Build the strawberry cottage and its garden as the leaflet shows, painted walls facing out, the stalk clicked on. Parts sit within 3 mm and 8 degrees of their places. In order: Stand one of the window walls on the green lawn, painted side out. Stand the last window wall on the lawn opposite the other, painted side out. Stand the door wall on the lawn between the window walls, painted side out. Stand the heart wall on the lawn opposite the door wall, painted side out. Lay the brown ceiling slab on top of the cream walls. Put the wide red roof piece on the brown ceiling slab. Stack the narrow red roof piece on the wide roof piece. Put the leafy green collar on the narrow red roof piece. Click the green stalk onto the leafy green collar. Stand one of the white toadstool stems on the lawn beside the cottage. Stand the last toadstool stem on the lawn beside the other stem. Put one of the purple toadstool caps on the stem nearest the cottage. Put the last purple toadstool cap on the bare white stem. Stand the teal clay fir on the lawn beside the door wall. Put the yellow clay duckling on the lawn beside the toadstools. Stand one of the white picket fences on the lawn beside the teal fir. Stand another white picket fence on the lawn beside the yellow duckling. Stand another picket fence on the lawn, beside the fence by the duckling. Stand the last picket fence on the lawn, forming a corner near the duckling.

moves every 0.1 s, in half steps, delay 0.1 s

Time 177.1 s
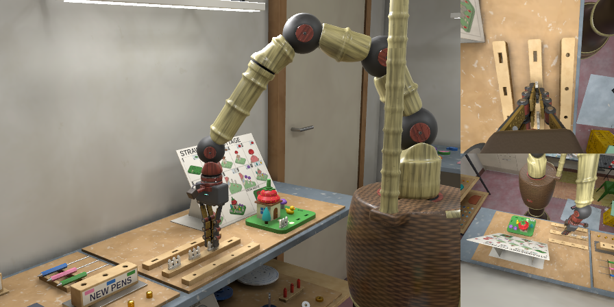C512 R485643617501600500577500436007e551492614

hold
hold
hold
hold
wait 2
R503482499
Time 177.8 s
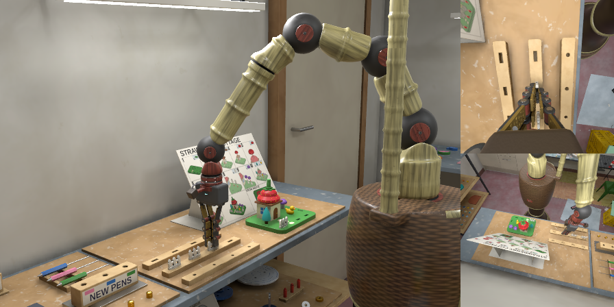C512 R484643617500600500577500436005e551492614

R504468500
R512452507
R527446517
R546446537
R565454555500500500500
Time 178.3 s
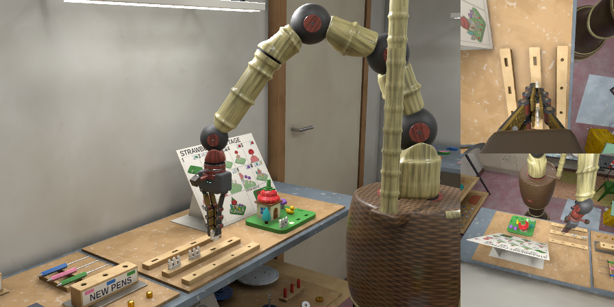C512 R488633620500600500577500436005e556486615

R576464566
R579474567
R581482568
R581486568
R583492569
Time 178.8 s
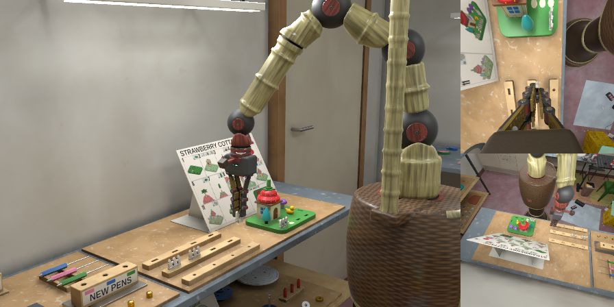C512 R508626638499600500577500436005e571476622

R583496569
R583502569
R583506569
R582508571
R582510571
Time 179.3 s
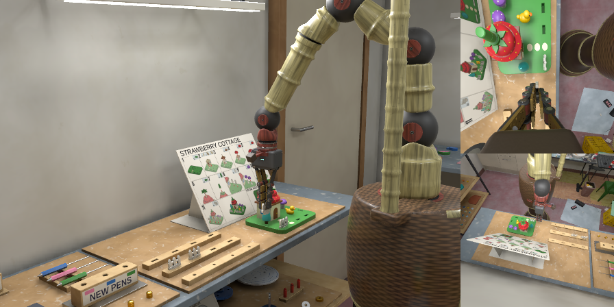C512 R530627657499600499577500436005e583471631

R583510569
R584510568
R582512567
R575518563
R559530547
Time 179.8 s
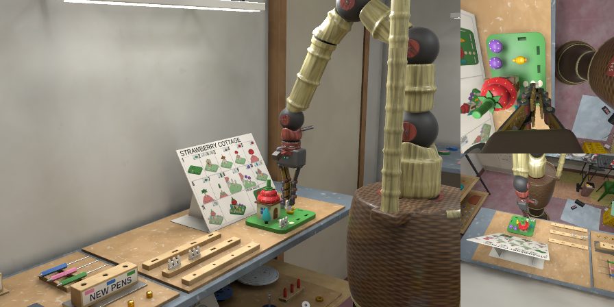C512 R551630675499600499577500436005e591471640

R540538532
R521534516
R509524505
R503512499
hold
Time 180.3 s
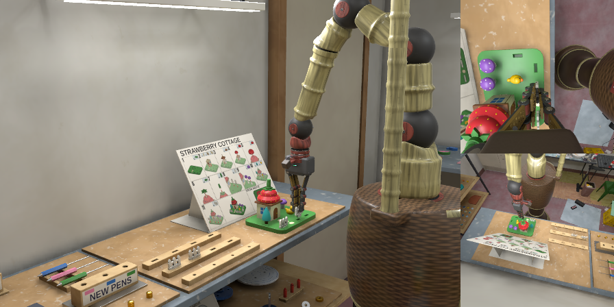C512 R558639681500600500577500436005e591476648

hold
hold
hold
R502498501
R501500503
R502504501
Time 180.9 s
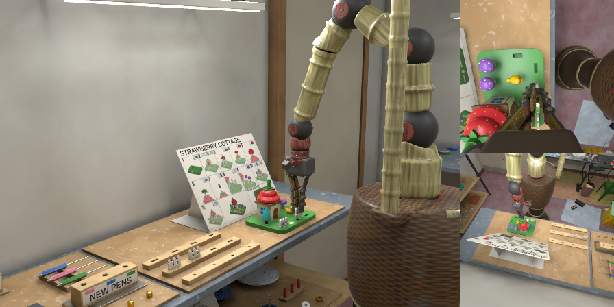C512 R558639681500600500577500436005e590476648

R503506499
R503506499
R502506501
R503506499
R503506499
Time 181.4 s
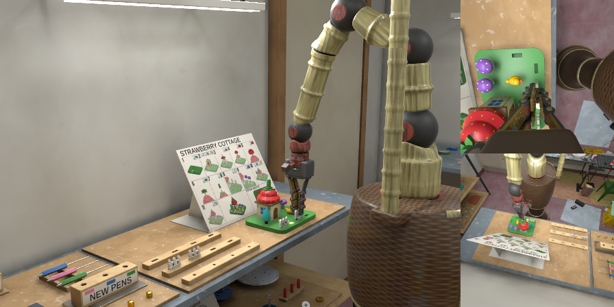C512 R558642681500600500577500436005e589478650

R503506499
R503504499
hold
R503498499
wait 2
R503498499500500500510
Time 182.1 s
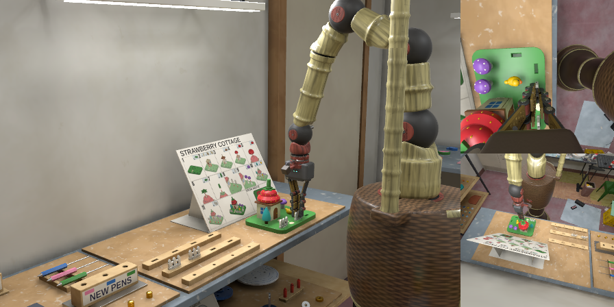C512 R558643681500600500577500436005e588479651

R503496499
hold
hold
hold
hold
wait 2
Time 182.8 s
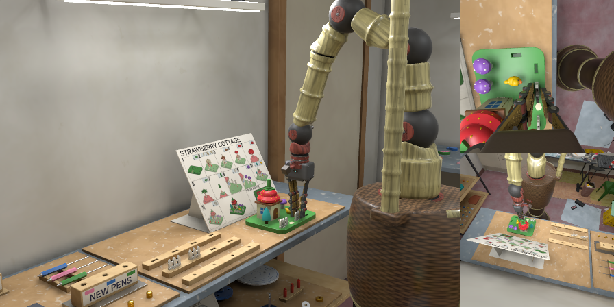C512 R558643681500600500577500436016e588479651

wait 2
R503482499
R501468498499500502506
R495454493
R484450484
R460454461
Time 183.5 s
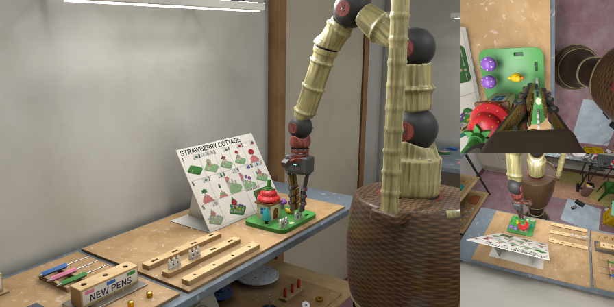C512 R557638680499600500577501436016e591475647

R438462440
R424468427
R420472425
R420474425
R421476424
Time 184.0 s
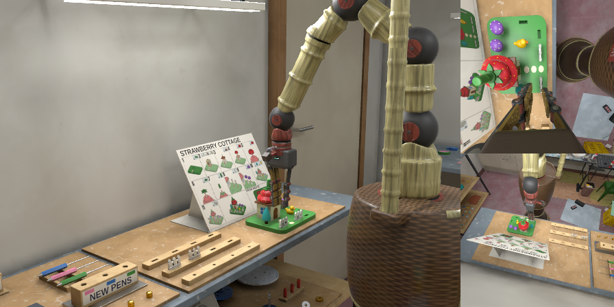C512 R538628663500600501577500436022e588471635

R420480423
R418484422
R417486423
R418490422
R418494422499500502500
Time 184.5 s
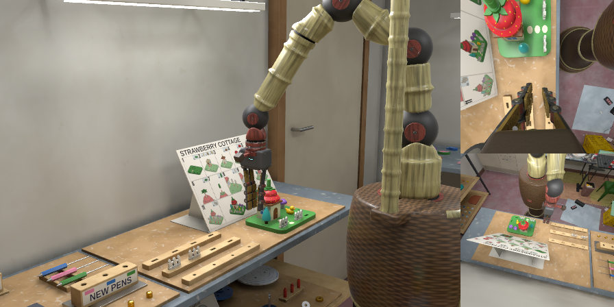C512 R516623642500600501577500436022e579471625

R418496422
R417500423
R417504423
R419508424
R420510423
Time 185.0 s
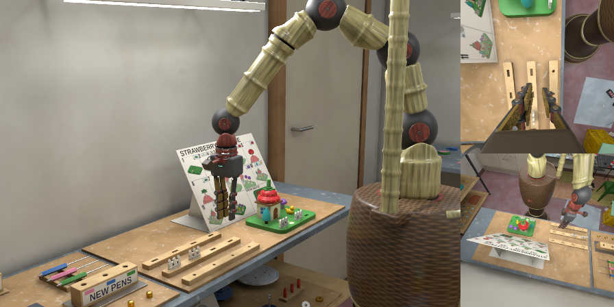C512 R493624621500600501577500436022e566477616

R420512425
R425516430
R438526442
R456534457
R479534477
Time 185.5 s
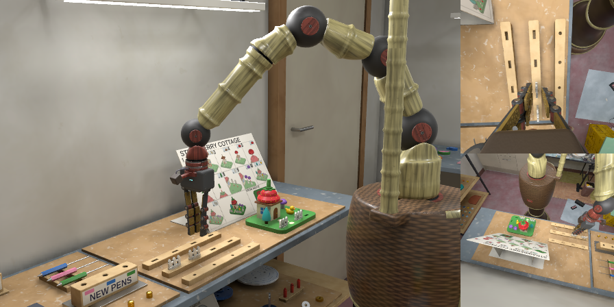C512 R474630603501600501577500436022e552488607

R495524493
R503510502
R503500502
hold
hold
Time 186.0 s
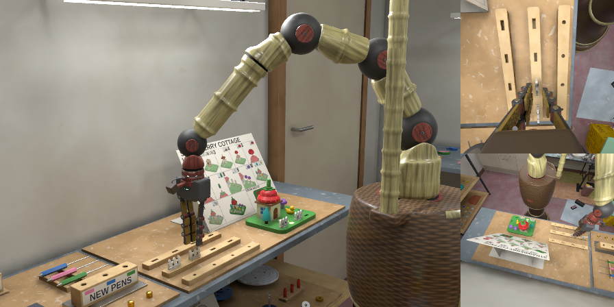C512 R472634602500600500577500436022e548493605

hold
hold
R502510501
R502522501
R504528500
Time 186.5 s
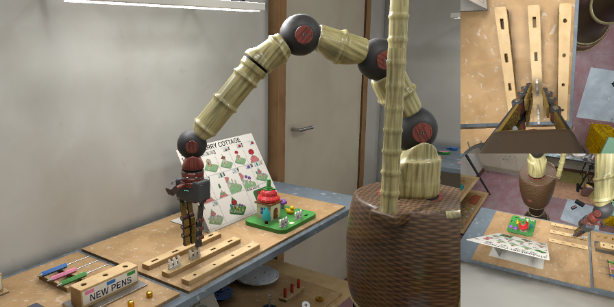C512 R471636602500600500577500436022e548493605

R503526499500500500478
R503520499
R503512499
R504504500
hold
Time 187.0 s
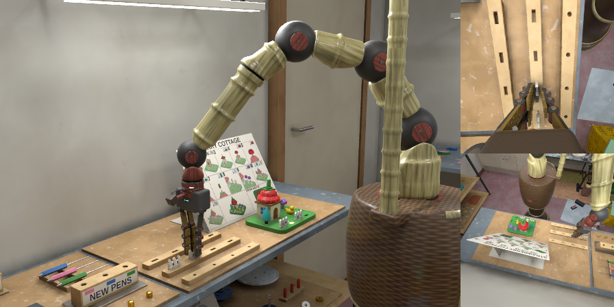C512 R471643602500600500577500436013e545498605

hold
hold
R503482499
R503468502
R515450511
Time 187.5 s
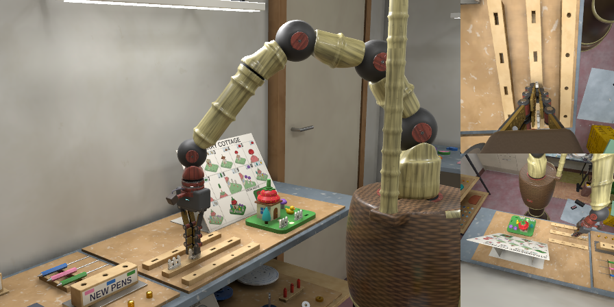C512 R471641602500600500577500436005e545497605

R532442525
R554444547
R574454565
R581460573
R583464572
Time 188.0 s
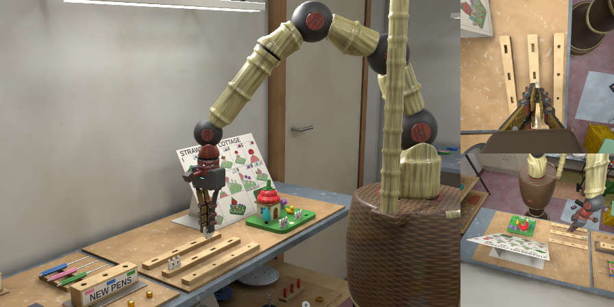C512 R484628613499600500577501436005e556485611

R583468572
R583468572
R583468572
R582468574
R583470577
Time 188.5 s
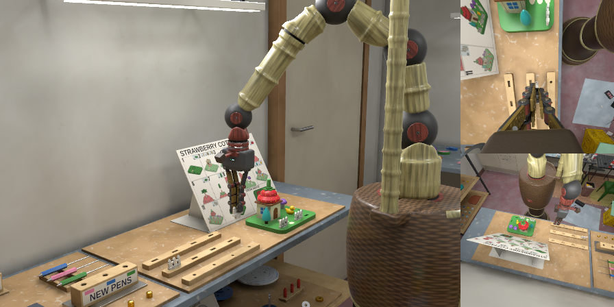C512 R504621631499600500577501436005e573473619

R582472578
R582474578
R582478578
R583480581
R582484583
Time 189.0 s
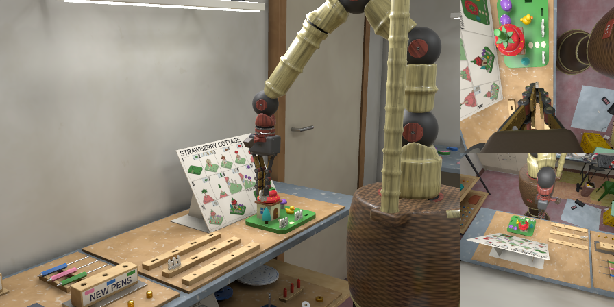C512 R528614654499600499577501436005e589466626

R581488585
R579492584
R583500581
R584510579
R584524575
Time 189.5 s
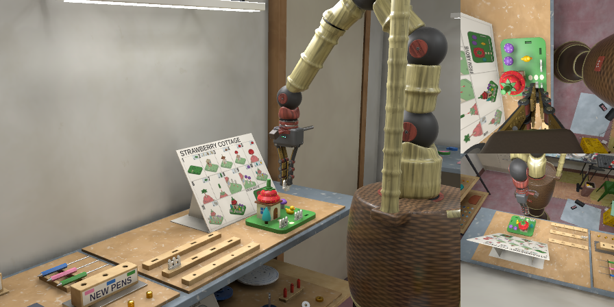C512 R546613674499600499577501436005e600463633

R579538567
R565562555
R549580539
R528584523
R515572511
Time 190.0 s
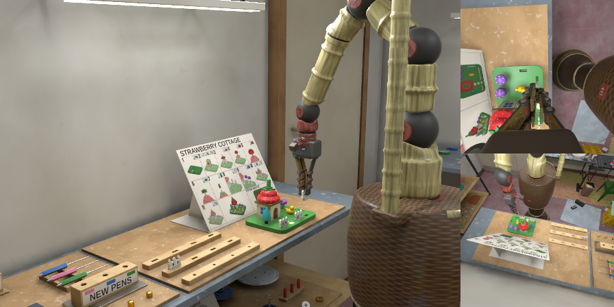C512 R565628691499600499577500436005e600469646

R506552501
R503532499
R503514499
hold
hold
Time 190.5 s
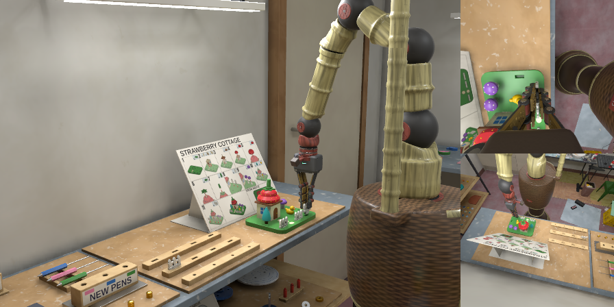C512 R566639691500600500577500436005e595477654

hold
hold
hold
R500498500
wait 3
R502498501
R502504501
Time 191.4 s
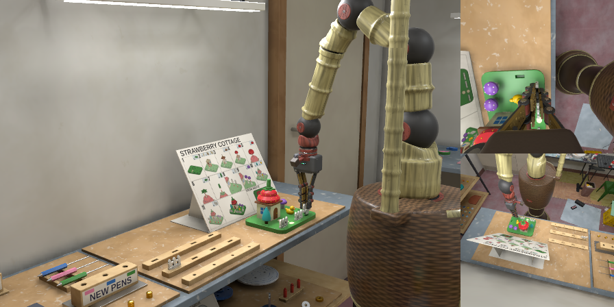C512 R566639691500600500577500436005e595477654

R502506501
R503508499
R503506499
R503506499
R503506499
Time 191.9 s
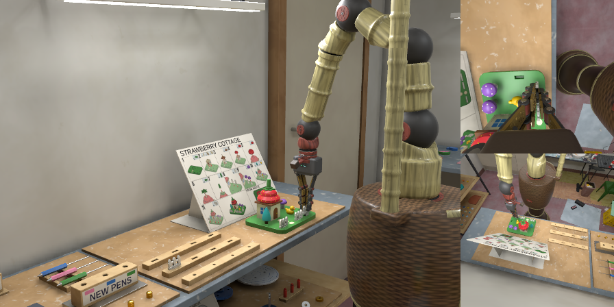C512 R566641692500600500577500436005e594478655

R503508499
R502504501
R502500501
hold
hold
R503498499500500500510
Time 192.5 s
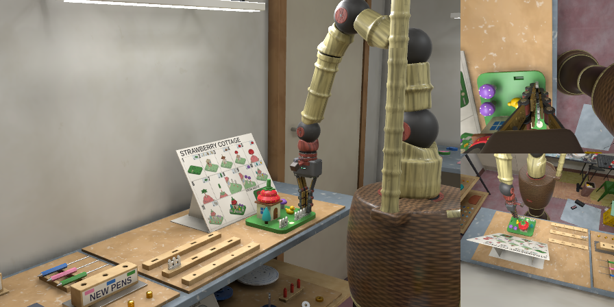C512 R566643692500600500577500436005e593479657

hold
hold
hold
hold
hold
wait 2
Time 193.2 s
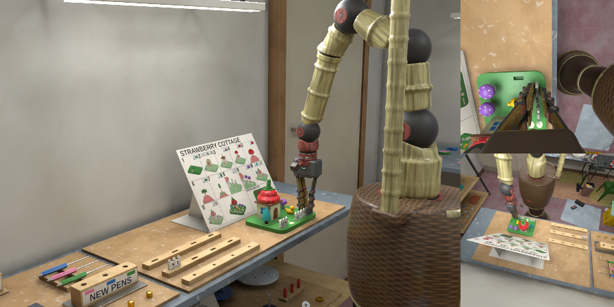C512 R566643692500600500577500436016e593480657

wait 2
R501482498
R501466498500500500506
R497454494
R487454481
R464458462
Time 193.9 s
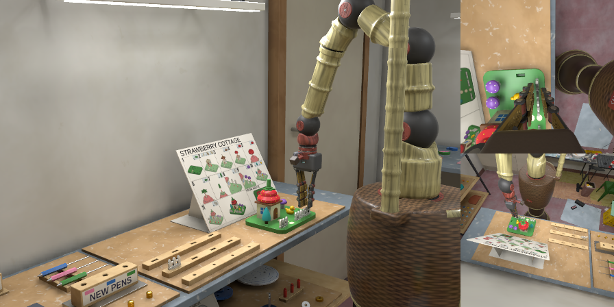C512 R565636691500600501577501436016e595476653

R442468440
R428478428
R426486419
R424488418
R424488418
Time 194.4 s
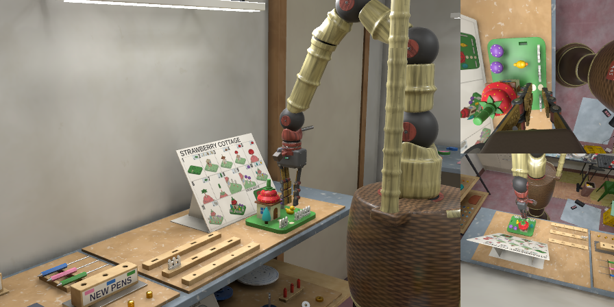C512 R548630673501600501577500436022e591471641

R424488418
R423488420
R423488420
R423488420
R421488421
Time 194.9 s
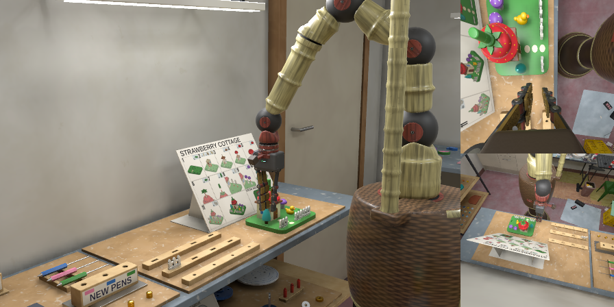C512 R527627652501600501577500436022e582472630

R422488422
R422488422
R423488420
R421490421
R421494421
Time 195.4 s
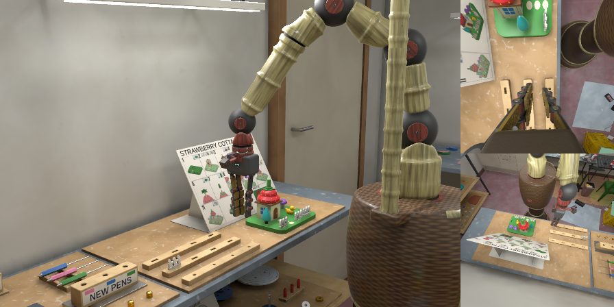C512 R506625631501600501577500436022e572474620

R421496421
R420498423
R420500423
R421504424
R421506424
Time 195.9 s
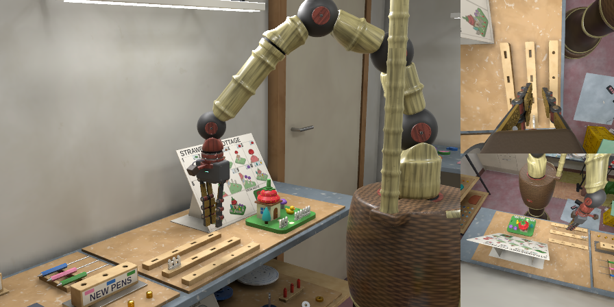C512 R483625610501600501577500436022e560481611

R421508424
R423508425
R427512429
R443522443
R459532459
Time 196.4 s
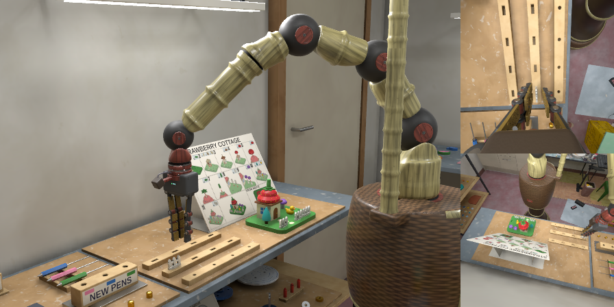C512 R462628590501600501577500436022e546493600

R480532479
R495522493
R504510500
hold
hold
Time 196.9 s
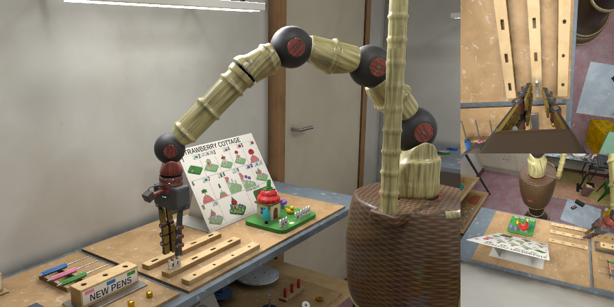C512 R458635586500600500577500436022e541501597

hold
R500510500
R500522500
R502528501
R502524501500500500478
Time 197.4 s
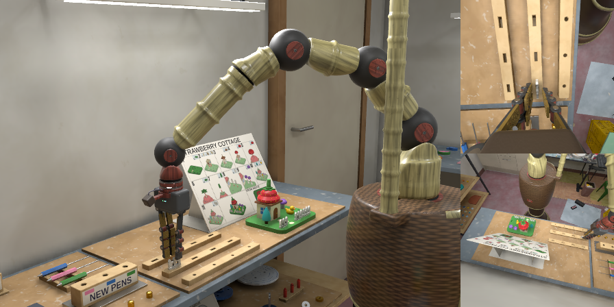C512 R458639586500600500577500436022e540503597

R504518500
R505512498
R503504499
hold
hold
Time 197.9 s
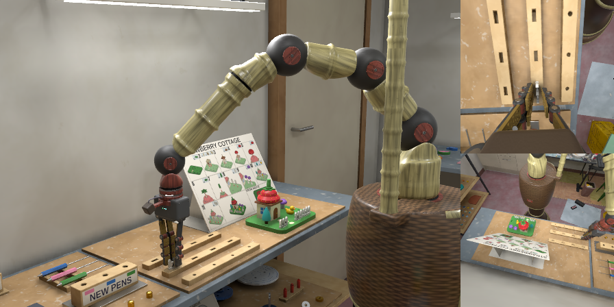C512 R458643586501600500577500436016e538506597

hold
hold
hold
hold
hold
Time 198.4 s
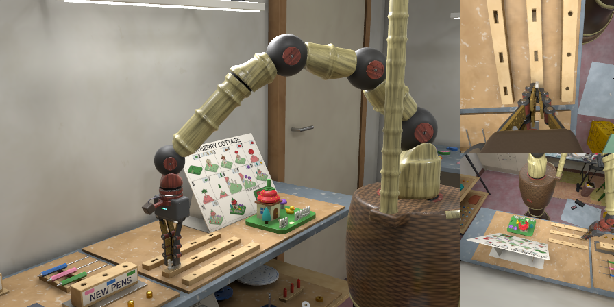C512 R458643586501600500577500436005e538506597

R504496500
R504494500
hold
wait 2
R504482500
R506468501
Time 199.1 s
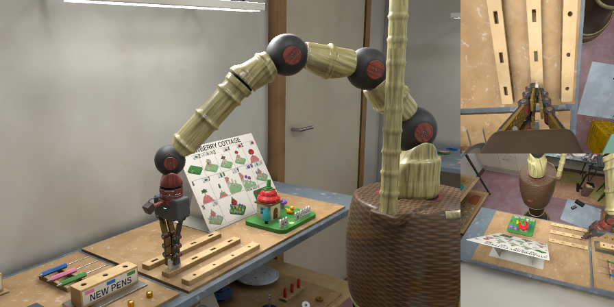C512 R458643586500600500577500436005e538506597

R516458512
R529458526500498500500
R550466546500492500500
R570476563500484500500
R579484572500478500500
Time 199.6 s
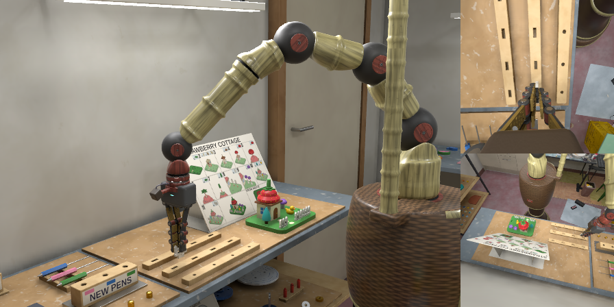C512 R464634591500600500579500438005e544497600

R580486575501472498500
R581488576501468498500
R581488573501466498500
R582488574503464499500
R581488576503464499500
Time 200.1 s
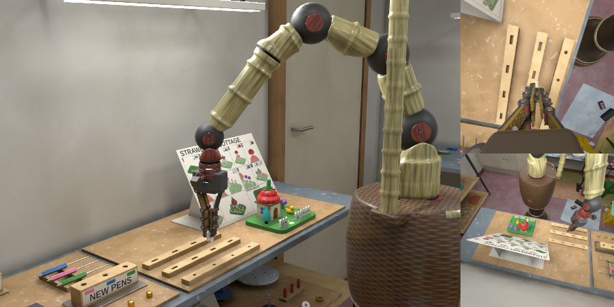C512 R485632611499600499592500461005e557485611

R581488576501466498500
R580486575501466498500
R581488576501466498500
R581488576503466499500
R581486576503466499500
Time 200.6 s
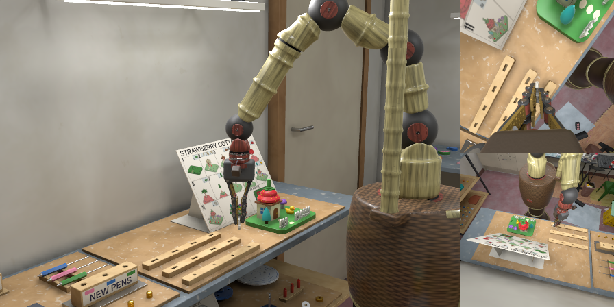C512 R507629632499600500600501493005e570477621

R581486576501464498500
R581486576501464498500
R579486576501466498500
R579486576503466499500
R579486576503466499500
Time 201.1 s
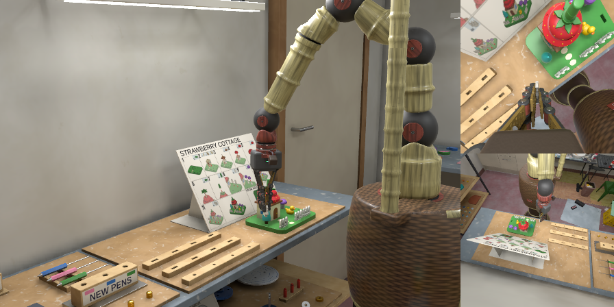C512 R528626653499600499597501525005e583471630

R577488580504466497500
R574490585502466497500
R570494588501464498500
R564498591503466499500
R556504596503466499500
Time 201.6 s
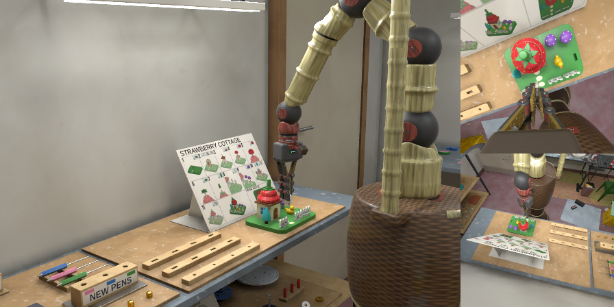C512 R548624674499600499584502555005e594469638

R551510597503468499500
R545520596503474499500
R539530591504480497500
R529542567502488497500
R518548542503494499500
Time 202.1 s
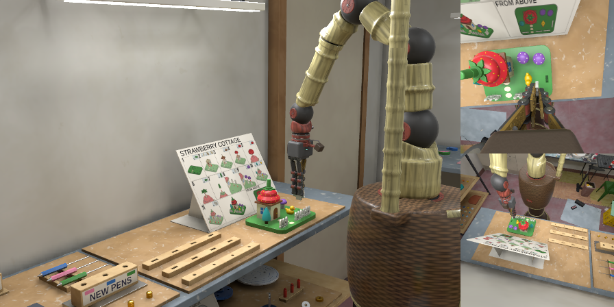C512 R561629699499600499566502575005e597473653

R508542518
R503528504
R500512500
R500502500500500500500
hold
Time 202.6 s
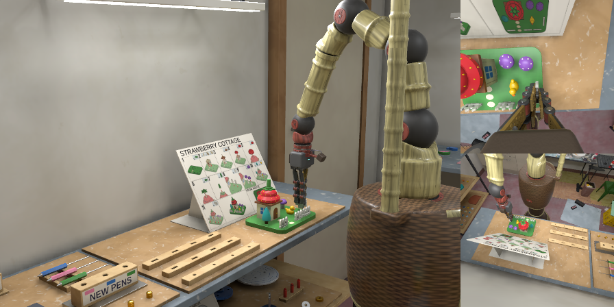C512 R563639705499600500564500577005e594480661

hold
hold
hold
hold
R501498498
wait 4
R501498498
R501500498
R501504498
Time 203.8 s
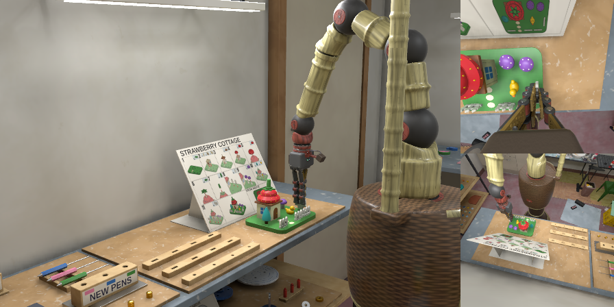C512 R563639705499600500564500577005e593480661

R503506499
R503506499
R503506499
R503508499
R503508499
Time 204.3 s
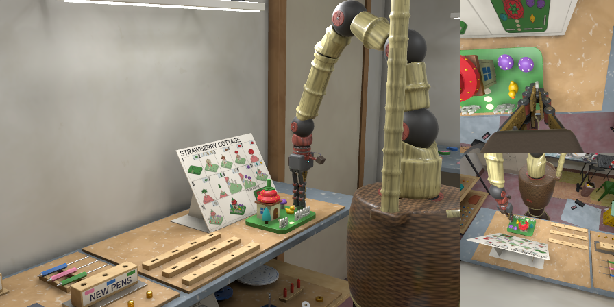C512 R562641705499600500564500577005e593481662

R503506499
R501502498
R501500498
hold
hold
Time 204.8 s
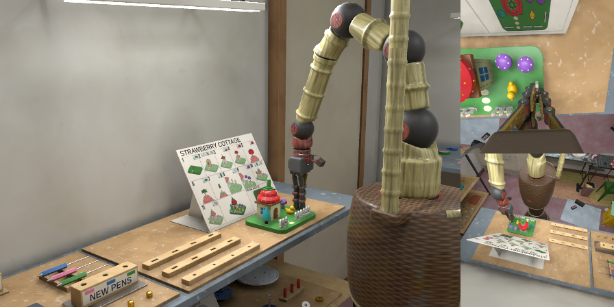C512 R563643705499600500564500577005e592483663

R503498499500500500510
R503496499
hold
hold
hold
hold
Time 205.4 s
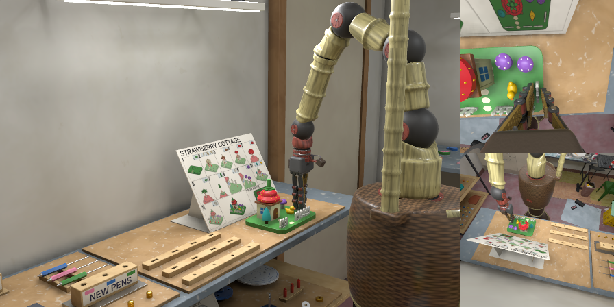C512 R563643705500600500564500577016e592483663

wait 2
R500484500
R500470500500500500540
R503456499500500500540
R504446497500500500540
R503426499500500500540
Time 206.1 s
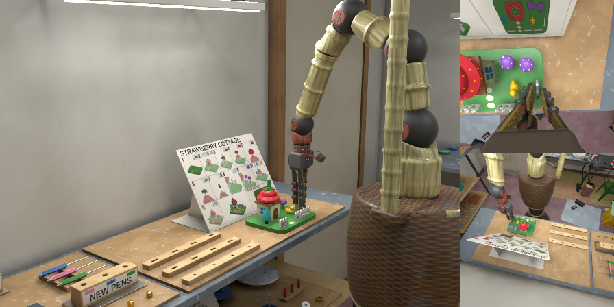C512 R563638705500600500564500577016e594479660

R502408501500500500540
R503402499500500500540
R500406500500500500540
R501422498498500499540
R503440499498500499540
